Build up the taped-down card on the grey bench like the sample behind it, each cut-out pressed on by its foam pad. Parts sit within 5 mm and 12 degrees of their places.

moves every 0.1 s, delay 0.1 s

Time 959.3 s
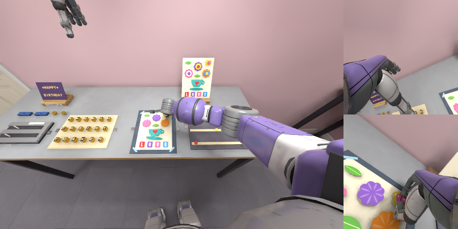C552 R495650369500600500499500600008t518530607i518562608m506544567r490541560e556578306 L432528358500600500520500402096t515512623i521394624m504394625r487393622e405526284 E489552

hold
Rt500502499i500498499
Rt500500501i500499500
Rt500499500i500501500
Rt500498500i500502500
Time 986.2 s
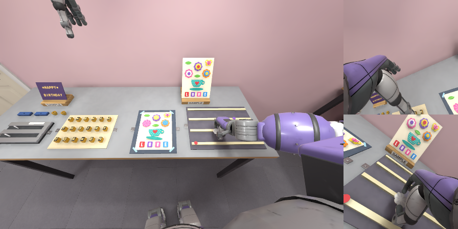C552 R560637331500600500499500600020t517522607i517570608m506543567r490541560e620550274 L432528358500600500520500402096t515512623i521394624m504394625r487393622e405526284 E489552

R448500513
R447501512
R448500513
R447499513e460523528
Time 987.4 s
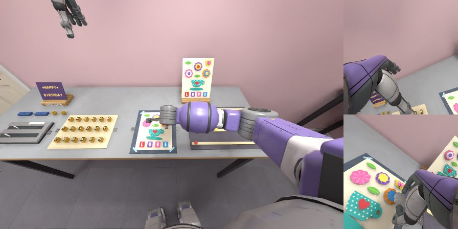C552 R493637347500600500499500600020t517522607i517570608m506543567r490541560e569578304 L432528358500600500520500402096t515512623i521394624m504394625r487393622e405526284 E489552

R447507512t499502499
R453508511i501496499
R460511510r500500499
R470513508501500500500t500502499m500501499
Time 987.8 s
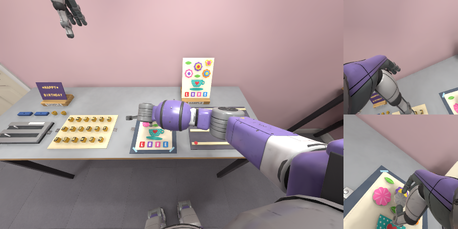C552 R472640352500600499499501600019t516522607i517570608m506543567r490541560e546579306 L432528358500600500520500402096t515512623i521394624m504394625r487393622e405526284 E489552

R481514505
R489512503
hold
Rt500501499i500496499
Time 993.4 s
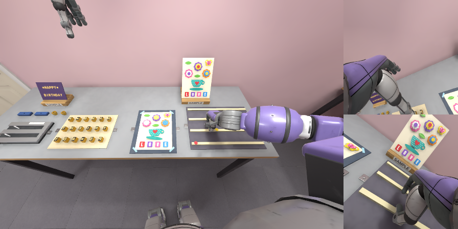C552 R557639342500600500499500600017t517524607i517569608m506543574r490540566e615557280 L432529358500600500520500402096t515512623i521394624m504394625r487393622e405526284 E489552

R524512497
R515512499
R507508499
hold
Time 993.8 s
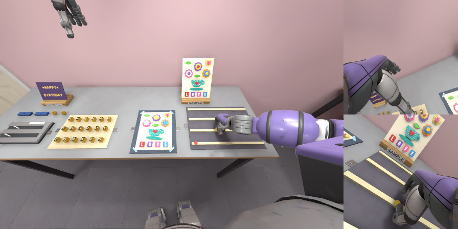C552 R568644341500600500499500600017t517524607i517569608m506543574r490540566e618554276 L432529358500600500520500402096t515512623i521394624m504394625r487393622e405526284 E489552

R500501500
hold
R500501500
R500507500
R500513500
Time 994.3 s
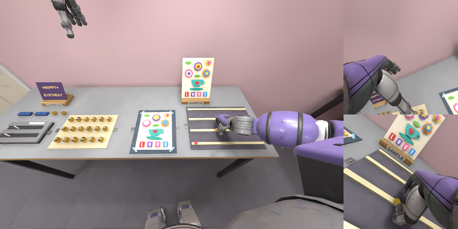C552 R569645341500600500499500600017t517524607i517569608m506543574r490540566e618554276 L432529358500600500520500402096t515512623i521394624m504394625r487393622e405526284 E489552

R500512500
R500508500
R500504500
hold
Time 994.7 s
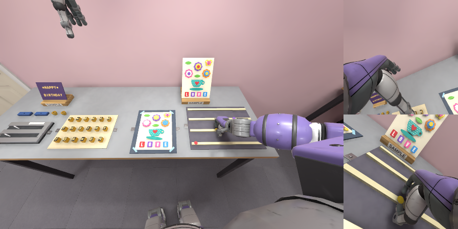C552 R569649341500600500499500600017t517524607i517569608m506543574r490540566e617557276 L432529358500600500520500402096t515512623i521394624m504394625r487393622e405526284 E489552

hold
Rt500503500i500497500
Rt501505500i501495500
hold
Ri501495500
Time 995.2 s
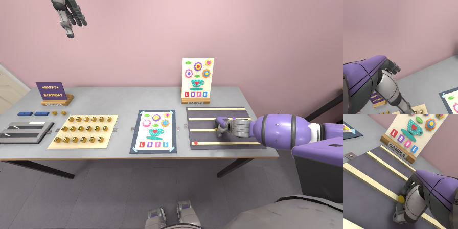C552 R569649341500600500499500600012t517528607i518566608m506543574r490540566e616557277 L432529358500600500520500402096t515512623i521394624m504394625r487393622e405526284 E489552

Rt500502500i500495500
Ri500495500
Rt500502500i500495500
Rt500503500i500500499
Ri500500499
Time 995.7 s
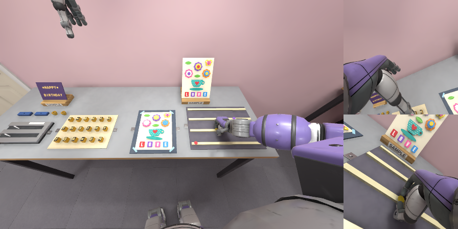C552 R569649341500600500499500600006t517531607i518561608m506543574r490540566e616557277 L432529358500600500520500402096t515512623i521394624m504394625r487393622e405526284 E489552

Rt500501498i500497498m500500499r500500499
Rt501501498i501495499m500500497r500500497
R500497500
R499492500t500502499m500500497r500500497
R495487501i500497498m500500497r500500497
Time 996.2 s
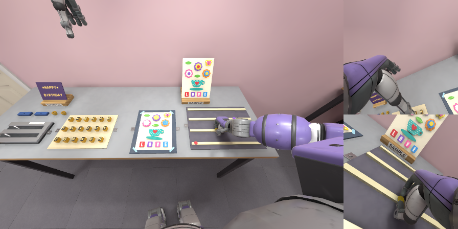C552 R569649341500600500499500600006t518531606i518560608m506543572r490540564e617557276 L432529358500600500520500402096t515512623i521394624m504394625r487393622e405526284 E489552

R489483502t499501499m500500497
R479482504r500501498e497498508
R469483506m500501499e492503514
R458487508
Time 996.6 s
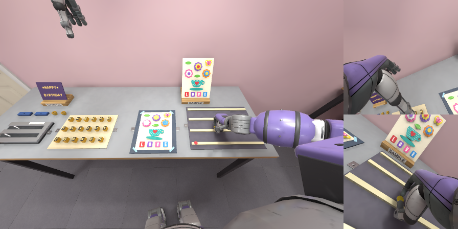C552 R564642341500600500499500600006t518531606i518560608m506543569r490541561e617555278 L432528358500600500520500402096t515512623i521394624m504394625r487393622e404526284 E489552

R451489509
R447492509
R446495509500499500500
R445497510e463521527
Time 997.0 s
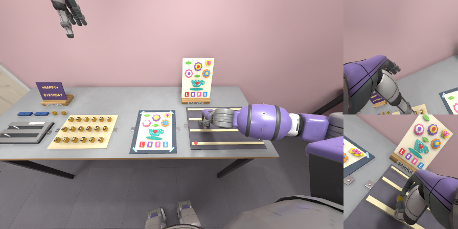C552 R545638345500600500499500600006t518531606i518560608m506544568r490541560e608562286 L432528358500600500520500402096t515512623i521394624m504394625r487393622e405526284 E489552

R447499510e461518526
R446501509e457518524
R446503508e455518521
R446504509e453516518
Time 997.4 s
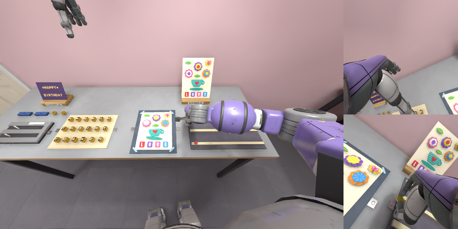C552 R525637348500600500499500600006t518531606i518560608m506544568r490541560e592571297 L432528358500600500520500402096t515512623i521394624m504394625r487393622e405526284 E489552

R447507509e451514515
R455509508e457511510
R464510506e465509506
R476511504
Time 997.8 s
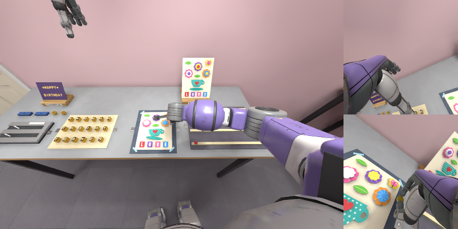C552 R503639352500600500499500600006t518531606i518560608m506544568r490541560e572577304 L432528358500600500520500402096t515512623i521394624m504394625r487393622e405526284 E489552

R484511503
R493508501
R498503500
hold
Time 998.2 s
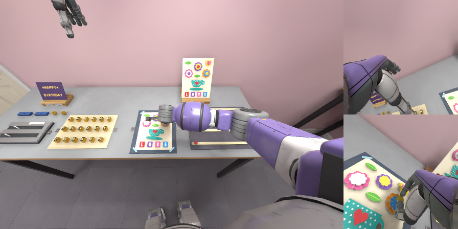C552 R493644354500600500499500600006t518531606i518560608m506544568r490541560e563579304 L432529358500600500520500402096t515512623i521394624m504394625r487393622e405526284 E489552

hold
R501507500
R502513501
R501514500
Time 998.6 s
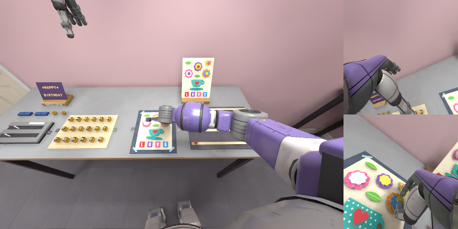C552 R493646354500600500499500600006t518531606i518560608m506544568r490541560e563579304 L432529358500600500520500402096t515512623i521394624m504394625r487393622e405526284 E489552

R500509500
R500506500
R500505500
hold
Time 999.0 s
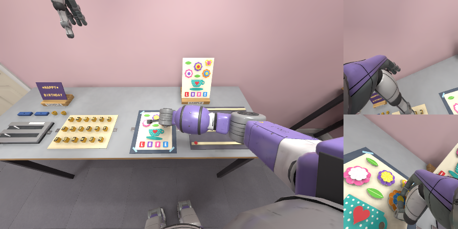C552 R493649354500600500499500600006t517531606i518560607m506544568r490541560e563581303 L432528358500600500520500402096t515512623i521394624m504394625r487393622e405526284 E489552

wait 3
Ri500498500
Ri500499500
Rt500499500i500501500
Rt500498500
Rt500497500i500502500
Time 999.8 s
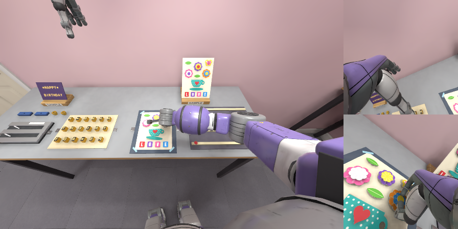C552 R493650354500600500499500600006t517531606i518561607m506544568r490541560e562581303 L432529358500600500520500402096t515512623i521394624m504394625r487393622e405526284 E489552

Rt500497501i500503500
Rt500497500i500504500
Ri499504500
Ri499502500
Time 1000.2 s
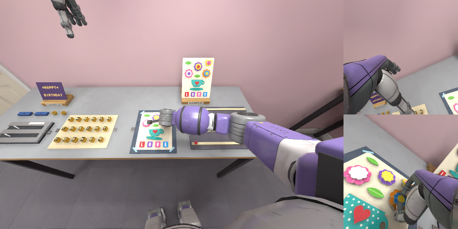C552 R493650354500600500499500600011t517528606i518564607m506544568r490541560e562581303 L432528358500600500520500402096t515512623i521394624m504394625r487393622e405526284 E489552

hold
hold
R500494500t499498501i499504501m500500502r500499502
R501487500m500499504r500499504
R504481497t500498500m500499505r500499504
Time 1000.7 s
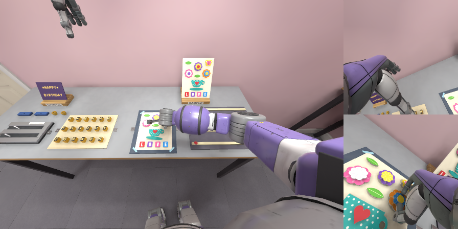C552 R493650354500600500499500600014t517526606i517567607m506544569r490541561e563581303 L432528358500600500520500402096t515512623i521394624m504394625r487393622e405526284 E489552

R509481493r500500503e515492503
R517482487r500500502e523491500
R524484481i500499500e530493496
R533488473m500500501e539494490
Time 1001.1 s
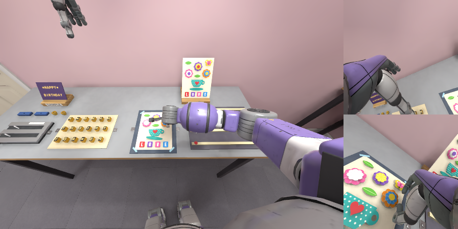C552 R497642351500600500499500600017t517524606i517570608m506543573r490540565e569578304 L432529358500600500520500402096t515512623i521394624m504394625r487393622e405526284 E489552

R539492468e543494485
R542495466e544492481
R544499465e544490477
R543503465e542489475
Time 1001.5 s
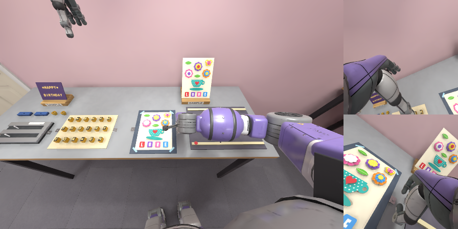C552 R515637336500600501499499600017t517524606i517569608m506543574r490540566e586575297 L432528358500600500520500402096t515512623i521394624m504394625r487393622e405526284 E489552

R541505467e537488474
R536509471e531489476
R529511477e523491481
R520514484e514495486
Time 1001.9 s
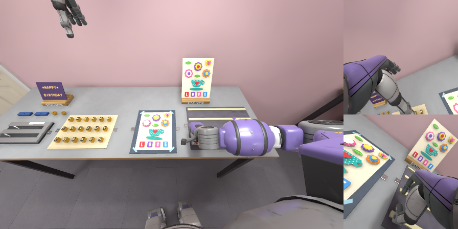C552 R531640324500600501499499600017t517524606i517569608m506543574r490540566e602571287 L432528358500600500520500402096t515512623i521394624m504394625r487393622e404526284 E489552

R513514490
R506508496
R502504498
hold
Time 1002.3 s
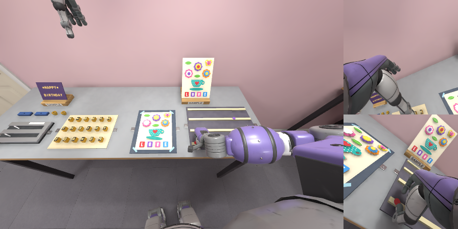C552 R536644320500600500499500600017t517524606i517569608m506543574r490540566e606569283 L432529358500600500520500402096t515512623i521394624m504394625r487393622e405526284 E489552

hold
R500507500
R500513500
R500513499
R500508500
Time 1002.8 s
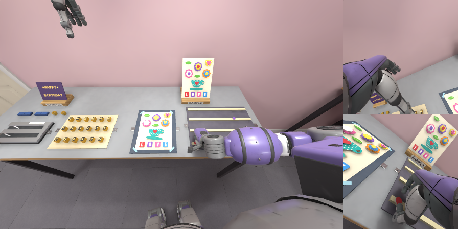C552 R536647320500600500499500600017t517524606i517569608m506543574r490540566e606571282 L432529358500600500520500402096t515512623i521394624m504394625r487393622e405526284 E489552

R500504500
hold
hold
hold
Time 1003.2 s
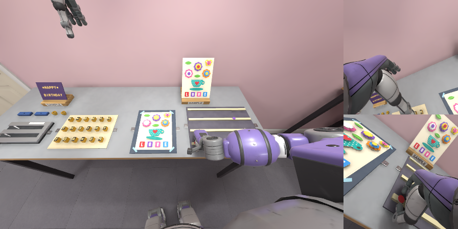C552 R536649320500600500499500600017t517524606i517569608m506543574r490540566e605572282 L432529358500600500520500402096t515512623i521394624m504394625r487393622e405526284 E489552

Rt501505500i501495500
hold
Rt500504500i500495500
Rt500502500i500495500
Ri501495500
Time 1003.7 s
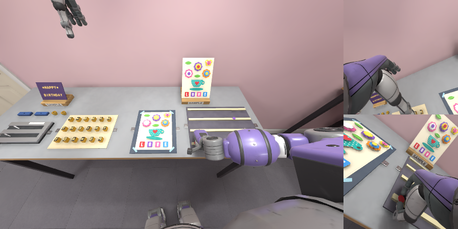C552 R536649320500600500499500600010t518529606i518564608m506543574r490540566e605572282 L432529358500600500520500402096t515512623i521394624m504394625r487393622e405526284 E489552

Rt500502500i501495500
Rt500503500i500500499
Rt500504500
Rt500504500
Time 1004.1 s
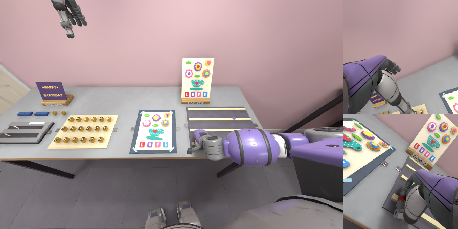C552 R536649320500600500499500600006t518531606i518561608m506543574r490540566e605572282 L432529358500600500520500402096t515512623i521394624m504394625r487393622e405526284 E489552

Rt500500499i500497499
Rt501500499i501495499m500500497r500500498
Rt500500499r500500497
R500498500m500500497
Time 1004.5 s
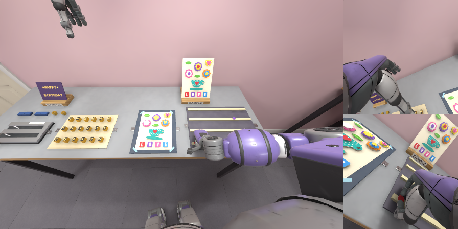C552 R536649320500600500499500600005t518532606i518562608m506543574r490540565e605572282 L432529358500600500520500402096t515512623i521394624m504394625r487393622e405526284 E489552

R499494499t500502499m500500497r500500497
R497489501m500500497r500500497
R494485505m500500497
R488482510m500500497r500501498
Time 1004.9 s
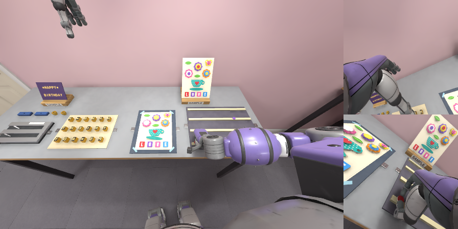C552 R536647320500600500499500600005t518532606i518561608m506543569r490540561e606571282 L432529358500600500520500402096t515512623i521394624m504394625r487393622e405526284 E489552

R481483515
R472485522e479505522
R465487528
R461490530
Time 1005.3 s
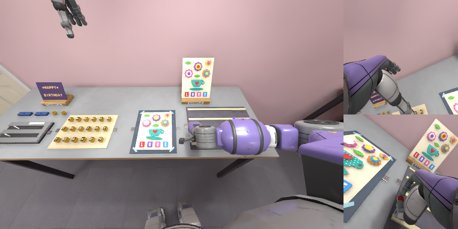C552 R526639327500600500499500600005t518532606i518561608m506543567r490541559e601572288 L432529358500600500520500402096t515512623i521394624m504394625r487393622e405526284 E489552

R458493532
R459497531
R460498531e459505521
R460499532e457502520
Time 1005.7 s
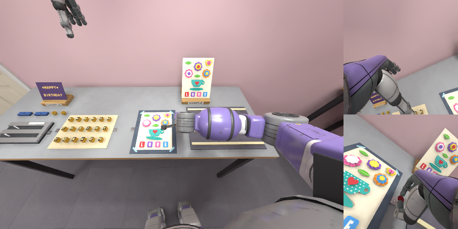C552 R509637340500600500499500600005t518532606i518561608m506543567r490541559e585576298 L432528358500600500520500402096t515512623i521394624m504394625r487393622e405526284 E489552

R459501532e456502517
R459504531e454502514
R460506531
R463507529
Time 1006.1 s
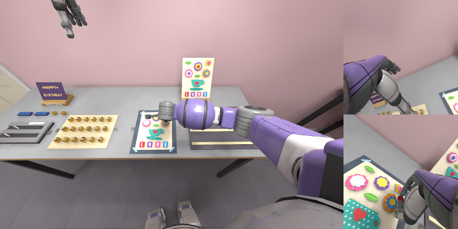C552 R492638354500600500499500600005t518532606i518561608m506543567r490541559e566577305 L432529358500600500520500402096t515512623i521394624m504394625r487393622e405526284 E489552

R469509524
R477511518
R485513512
R492511507
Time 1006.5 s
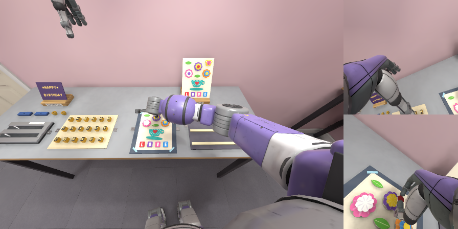C552 R480642363500600499499501600005t518532606i518561608m506543567r490541559e549577307 L432529358500600500520500402096t515512623i521394624m504394625r487393622e405526284 E489552

hold
hold
hold
R500501500500501500500
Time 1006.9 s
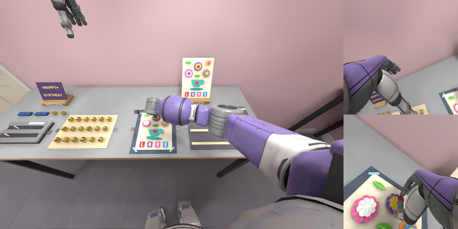C552 R478644364500600500499500600005t518532606i518561608m506543567r490541559e545577307 L432528358500600500520500402096t515512623i521394624m504394625r487393622e405526284 E489552

R500502500
R500507499
R500513499
R500512499
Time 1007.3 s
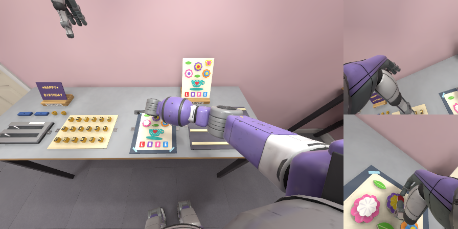C552 R478646364500600500500500600005t518532606i518561608m506543567r490541559e545578306 L432528358500600500520500402096t515512623i521394624m504394625r487393622e405526284 E489552

R500509500
R500506500
R500506500
hold
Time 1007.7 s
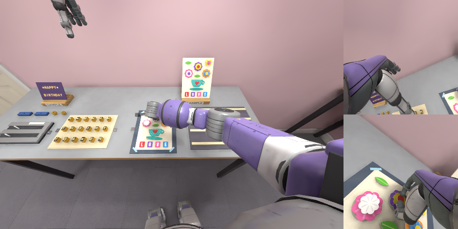C552 R478649364500600500500500600005t518532606i518561608m506543567r490541559e543579305 L432528358500600500520500402096t515512623i521394624m504394625r487393622e405526284 E489552

hold
hold
hold
Ri500498499m500501500
Rt500501500i500499500m500501500
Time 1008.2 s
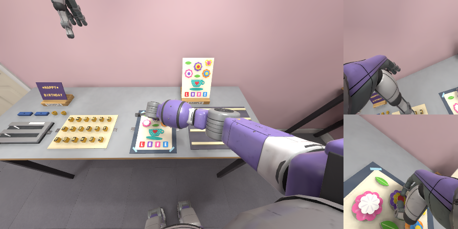C552 R478650364500600500499500600005t518532606i518561608m506543567r490541559e543580305 L432529358500600500520500402096t515512623i521394624m504394625r487393622e404526284 E489552

Rt500499500i500501500m500499500
Rt500498500i500501500m500499500
Rt500497500i500502500
Rt500497501i500503500
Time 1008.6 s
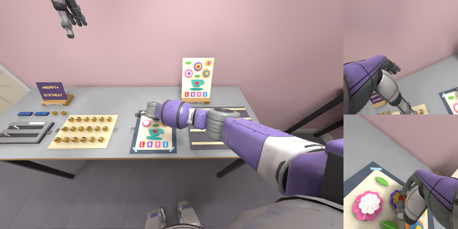C552 R478650364500600500499500600006t518531606i518562607m506543567r490541559e543580305 L432529358500600500520500402096t515512623i521394624m504394625r487393622e405526284 E489552

Rt500495501i500504500
Rt500497500i500505501
hold
Ri499503501
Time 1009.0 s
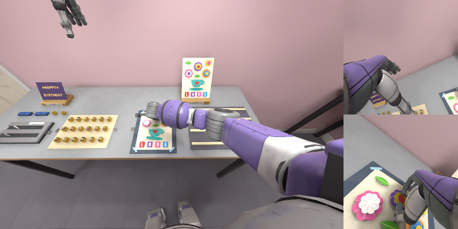C552 R478650364500600500499500600013t518527606i518565607m506543567r490541559e543580305 L432528358500600500520500402096t515512623i521394624m504394625r487393622e405526284 E489552

hold
Rt500501500
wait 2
R501494500t499498500i499504501m500500504r500499503
R501487500m500500505r500499505e507494506
R505483500i499502500m500501506r500499505e512492507
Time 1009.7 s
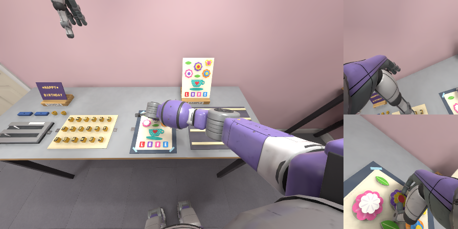C552 R479649364500600500500500600014t518527606i517568608m506543567r490541560e543580305 L432529358500600500520500402096t515512623i521394624m504394625r487393622e405526284 E489552

R512482500i500499499
R521483500m500501503r500500502
R531485500i500499500
R542488499m500500501
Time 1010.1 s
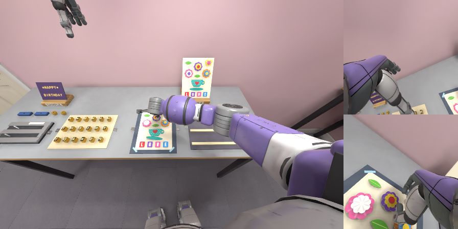C552 R483642364500600500499500600017t517525606i517570607m506544573r490540565e551577308 L432528358500600500520500402096t515512623i521394624m504394625r487393622e405526284 E489552

R550490499e549492497
R554493499e551490494
R554496499e548489490
R555499499e547490487
